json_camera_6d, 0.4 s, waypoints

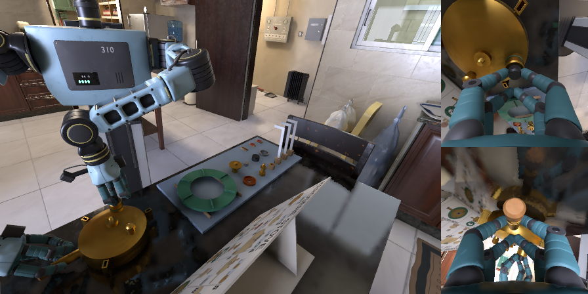R -376 257 479, 66 39 65, -67 -8 73, 15, tips 19 -16 130, 19 15 130, -19 5 131, -19 -5 131. L -282 137 565, 11 81 57, -42 -49 77, 15, tips 19 16 130, 19 -15 130, -19 -6 130, -19 4 130. Base. Camera 1302, 5 -86 -51
{"right": {"position": [-0.376, 0.257, 0.479], "rotation": [-0.338, 0.918, -0.208, -0.674, -0.081, 0.734], "gripper": 0.015, "thumb": [0.019, -0.016, 0.130], "index": [0.019, 0.015, 0.130], "middle": [-0.019, 0.005, 0.131], "ring": [-0.019, -0.005, 0.131]}, "left": {"position": [-0.282, 0.137, 0.565], "rotation": [-0.901, 0.325, -0.287, -0.419, -0.486, 0.767], "gripper": 0.015, "thumb": [0.019, 0.016, 0.130], "index": [0.019, -0.015, 0.130], "middle": [-0.019, -0.006, 0.130], "ring": [-0.019, 0.004, 0.130]}, "base": [0.000, 0.000, 0.000]}

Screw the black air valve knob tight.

{"right": {"position": [-0.375, 0.256, 0.478], "rotation": [-0.341, 0.916, -0.209, -0.674, -0.083, 0.734], "gripper": 0.000, "thumb": [0.019, -0.002, 0.125], "index": [0.018, -0.006, 0.121], "middle": [-0.019, -0.017, 0.119], "ring": [-0.019, 0.017, 0.119]}, "left": {"position": [-0.280, 0.139, 0.560], "rotation": [-0.987, 0.163, -0.016, -0.099, -0.517, 0.850], "gripper": 0.000, "thumb": [0.018, 0.005, 0.126], "index": [0.019, 0.002, 0.123], "middle": [-0.019, 0.010, 0.121], "ring": [-0.019, -0.012, 0.120]}, "base": [0.000, 0.000, 0.000]}
